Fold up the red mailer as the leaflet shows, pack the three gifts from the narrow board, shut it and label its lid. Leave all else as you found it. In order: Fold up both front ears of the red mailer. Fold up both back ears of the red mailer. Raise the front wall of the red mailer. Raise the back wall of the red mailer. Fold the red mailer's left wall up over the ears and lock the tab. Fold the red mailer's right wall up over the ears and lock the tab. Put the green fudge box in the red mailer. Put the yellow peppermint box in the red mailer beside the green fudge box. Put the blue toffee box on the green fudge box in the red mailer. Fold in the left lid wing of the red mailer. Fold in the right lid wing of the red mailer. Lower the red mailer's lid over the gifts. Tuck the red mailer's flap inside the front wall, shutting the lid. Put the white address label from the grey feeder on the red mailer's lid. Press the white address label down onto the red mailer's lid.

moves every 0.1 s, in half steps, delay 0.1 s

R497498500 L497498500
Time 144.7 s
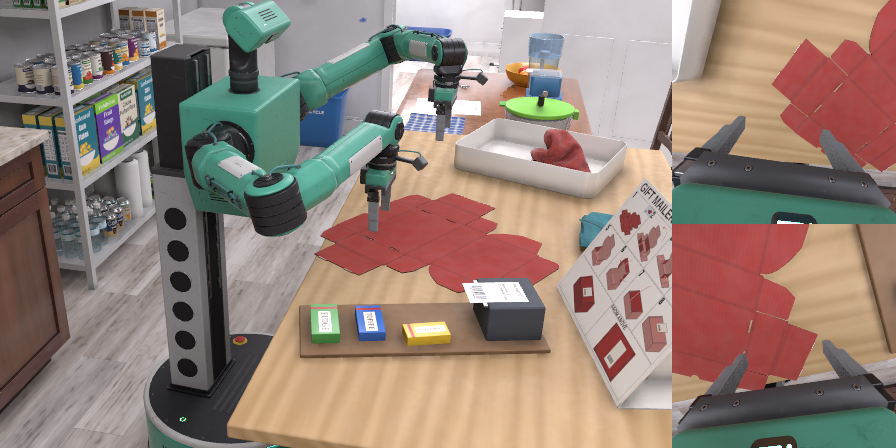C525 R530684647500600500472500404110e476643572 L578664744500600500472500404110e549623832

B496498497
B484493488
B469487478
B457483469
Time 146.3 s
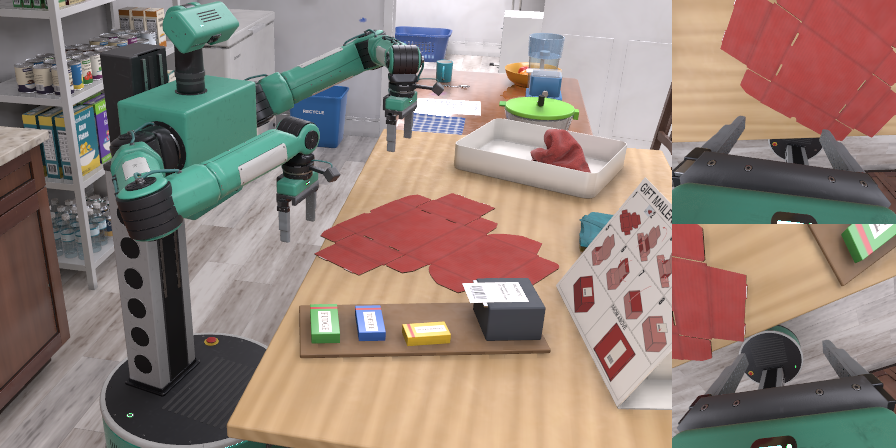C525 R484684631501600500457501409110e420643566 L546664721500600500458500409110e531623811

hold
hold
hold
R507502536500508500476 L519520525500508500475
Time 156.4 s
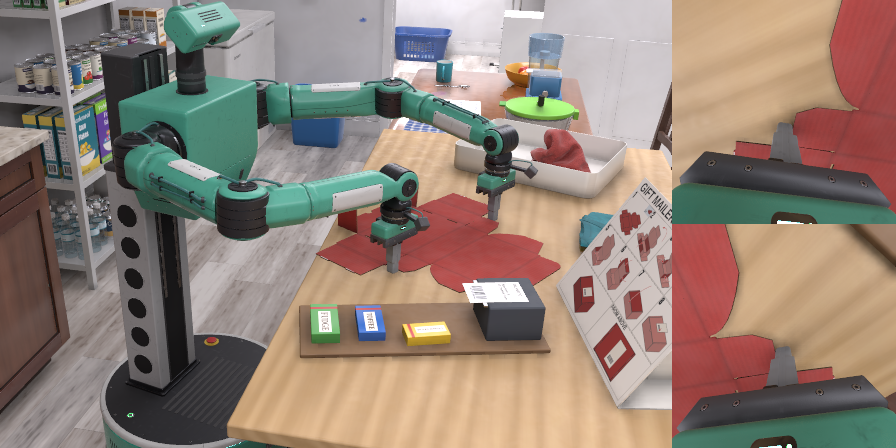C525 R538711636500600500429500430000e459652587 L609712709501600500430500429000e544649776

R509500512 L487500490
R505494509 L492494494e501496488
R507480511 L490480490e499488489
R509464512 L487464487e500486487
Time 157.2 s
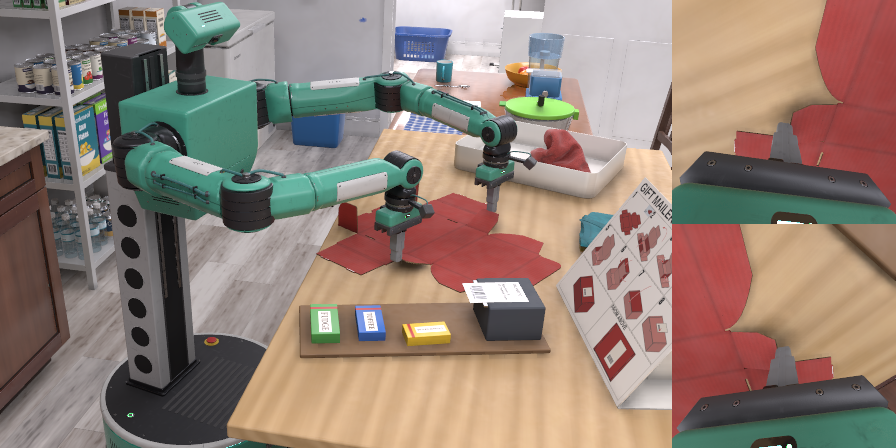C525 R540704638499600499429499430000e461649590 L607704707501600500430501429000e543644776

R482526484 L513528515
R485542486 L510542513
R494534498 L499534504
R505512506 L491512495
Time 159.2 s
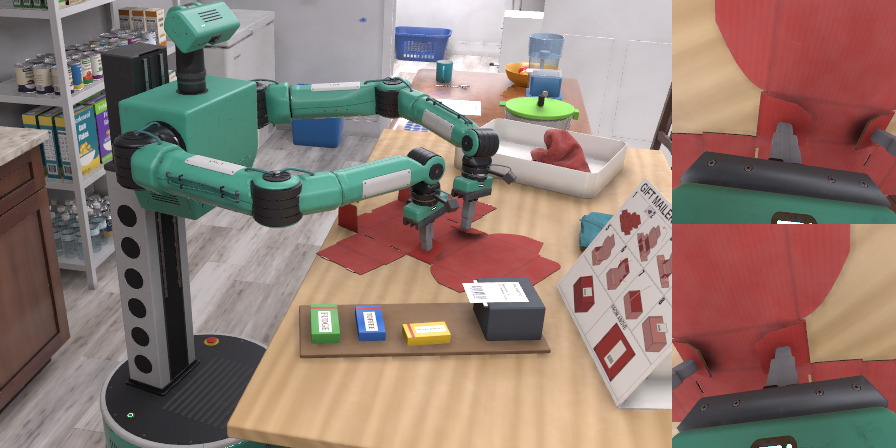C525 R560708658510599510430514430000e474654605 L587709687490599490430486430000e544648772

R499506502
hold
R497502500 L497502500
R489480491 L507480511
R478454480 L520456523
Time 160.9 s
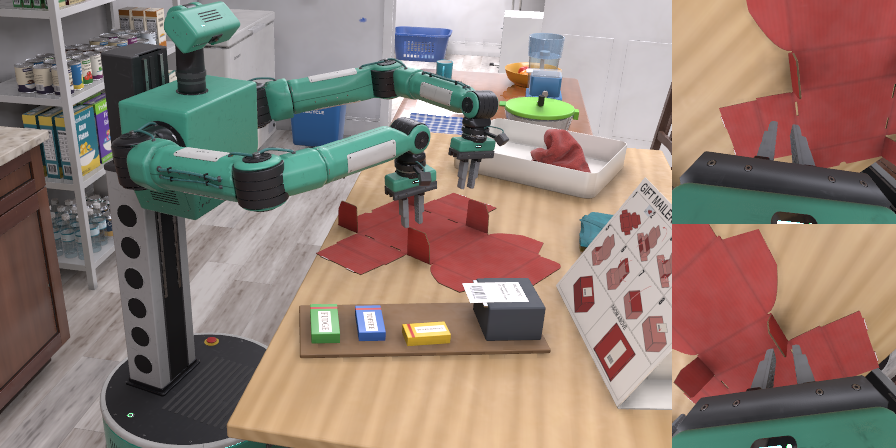C525 R550688652509599506409511460026e467641597 L589690712491599493409489459020e541639793

R508496519500534503500 L443492547502536497500
R507496521499536502509 L442496546502536497505
R505498519499536502500 L439498546501534498500e482502552
R506498518500536503509 L440498547500534497505e477500558
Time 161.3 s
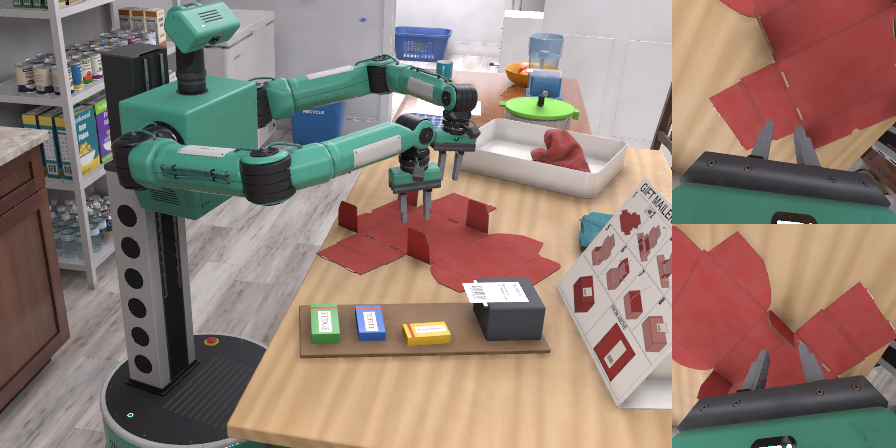C525 R552687656508600504401508485044e470640602 L578688722493600496402492484030e538639806

R506500518500536503500 L440498547500536497500
R506502518500534503509 L440498547500536497505
R506504518500534503500 L439498546501536498500
R506506518500536503509 L439498546501536498505
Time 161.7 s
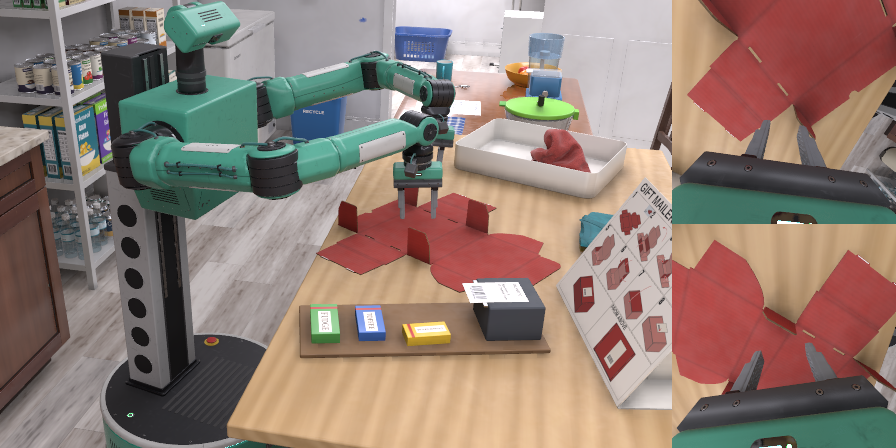C525 R554688660506600502401506511062e474639606 L566688732494600497401495510040e532640819

R506508518500536503500 L439498546501536498500
R505512516500536503509 L440498547500534497505e468506551
R503518515499534502500 L442498546501534496500e466504550
R503526512499534502508 L443500544501536496505
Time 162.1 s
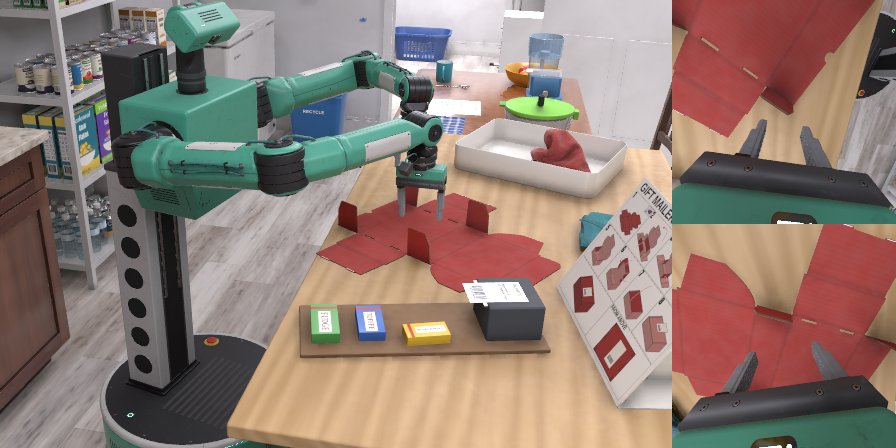C525 R556690664504600501407503537080e476639611 L554688742496600498407497535050e526642830

R503538510500536503500 L446508537501536498500
R503550510500536503508 L454520527501536498505
R499564507500536503500 L467540510500536497500
R496572505500532503500 L481554495500532497500
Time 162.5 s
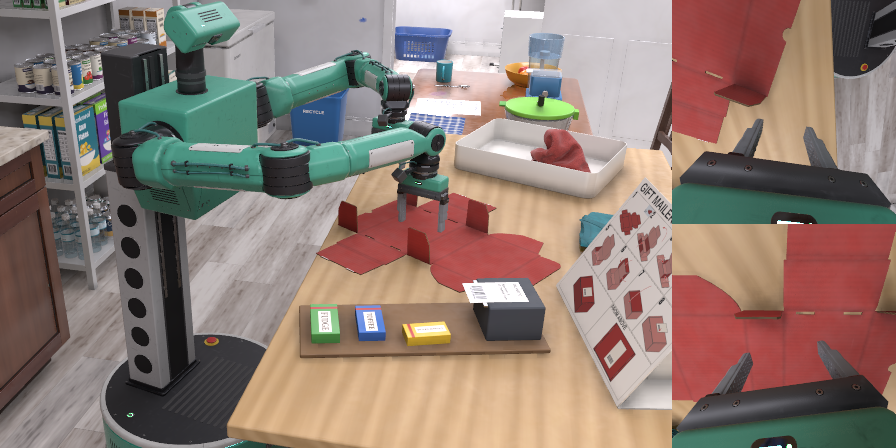C525 R557698667501600500420501559096e479643614 L543691750498600500419499558060e519644839

R497554500500520500500 L491544493501520498500
R498534499 L496524495
R497520500 L497512498
R496518502 L497510500
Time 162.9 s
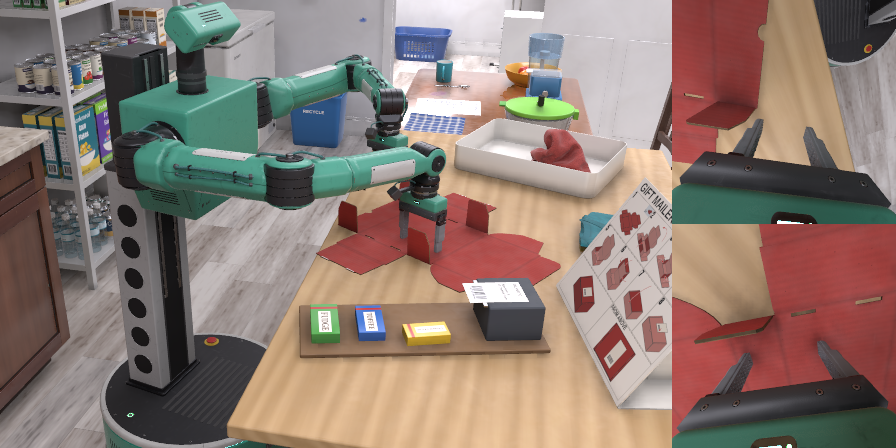C525 R557709667500600500430500571096e480649615 L541700749500600500429500570060e519647840

R497514500 L497508500
hold
R496514499
hold
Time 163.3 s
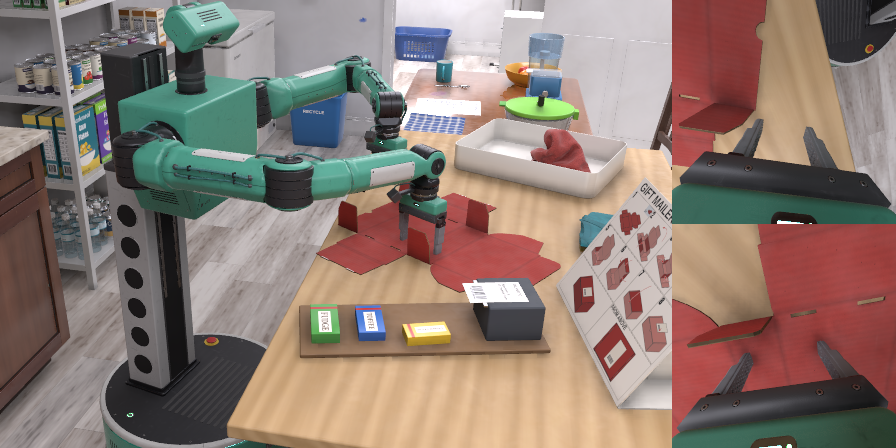C525 R557710667500600501430500571095e480650615 L540701749500600500429500570060e519648840

hold
hold
L498496499
L497494498
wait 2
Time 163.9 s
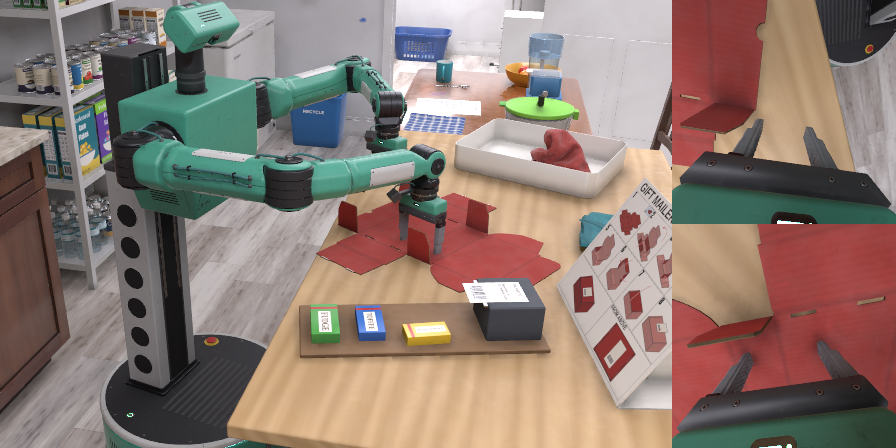C525 R557710667500600501430500571095e480650615 L540701749500600500429500570060e520648840

hold
R497518500 L506498489
R497520500 L515496481e516488479
L524482473
L529466469
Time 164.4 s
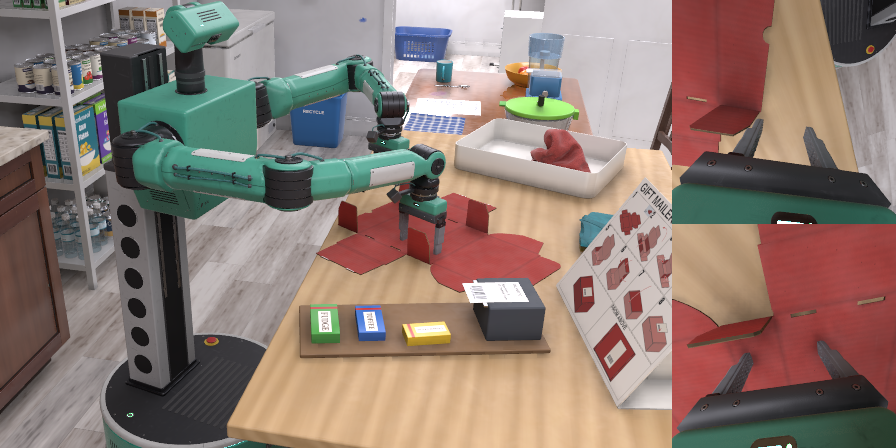C525 R557710667500600501430500571095e480650615 L542700747500600500429500570060e521647838

L533462467
L535468464
L539476459
L540484458
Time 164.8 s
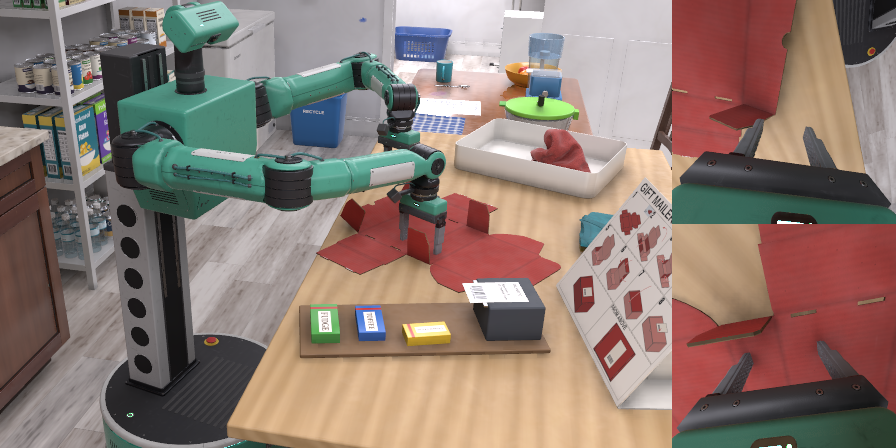C525 R557710667500600501430500572095e480650615 L549693741499600500429499570058e526643831

L542496459
L535504464
L504504495
L468502531e481500531
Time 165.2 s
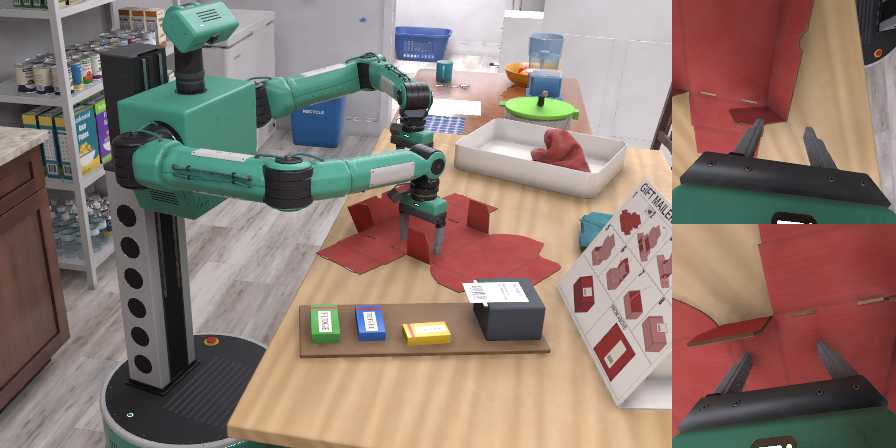C525 R557710667500600501430500572095e480650615 L556691733500600500429500570059e531642822

L449510549
L450518542
R496520499 L449516506
L449508468
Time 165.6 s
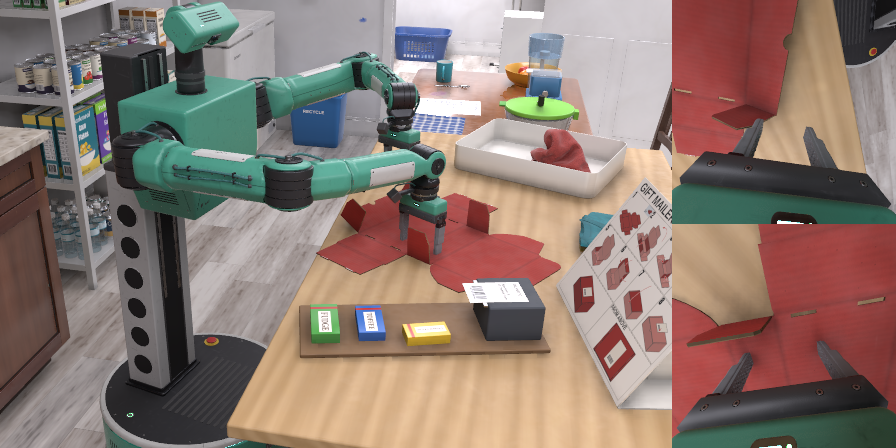C525 R557710667500600501430500572095e480650615 L547693741500600500429500570060e526643831

L461510442
L475520435e534494443
L489528433e535498439
L495528438e531500441
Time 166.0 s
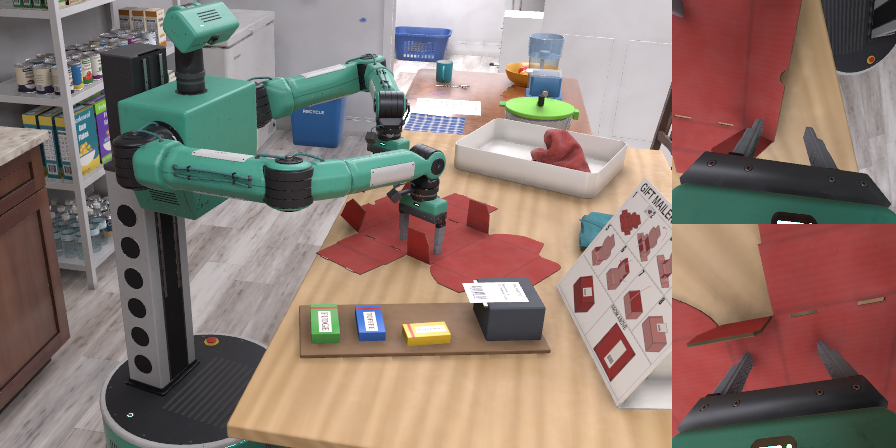C525 R557710667500600501430500572095e480650615 L540697730500600500429500570060e530643823

L498518460
hold
hold
hold
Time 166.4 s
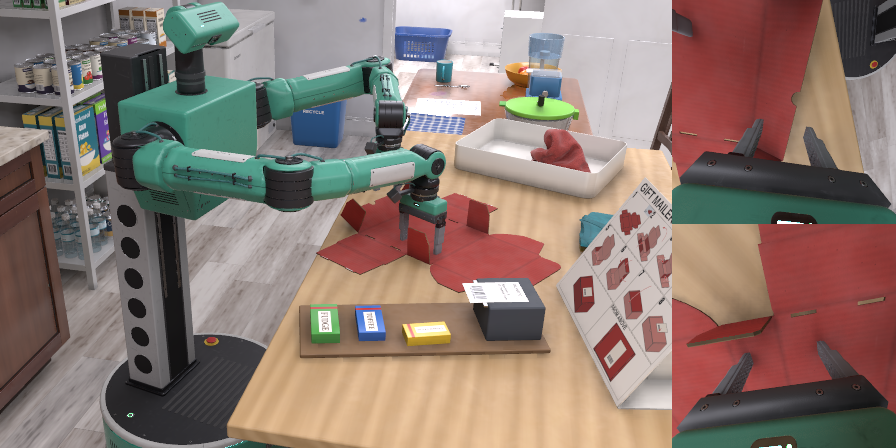C525 R557710667500600501430500572095e480650615 L540700723500600500429500570060e534643815

L505530494500502500508
L513556490
L517536485500502500493
L520494480
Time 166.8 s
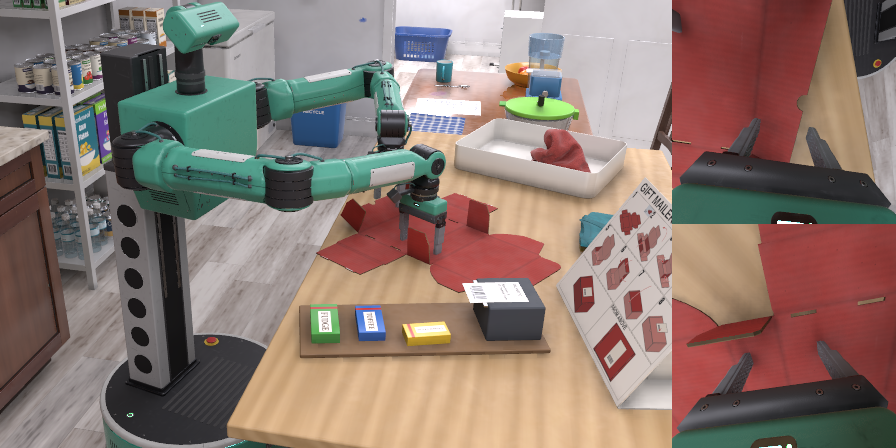C525 R557710667500600501430500572095e480650615 L542707722499600500429499571064e535645814

L520468478
L519466479
L521468476
L525472474
